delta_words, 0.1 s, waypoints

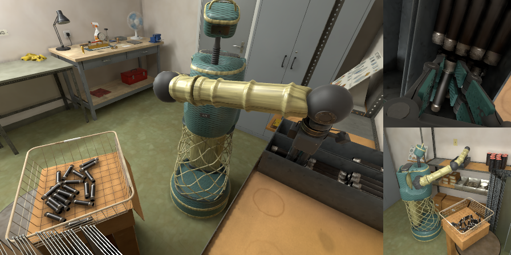R 352 398 430, 19 94 28, -55 34 -76, 21. Base. Camera 1587, 3 58 81, 100 -6 0

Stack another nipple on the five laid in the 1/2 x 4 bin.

R right 1 down 13 away 1 tipaway 0 close 20 B500500500
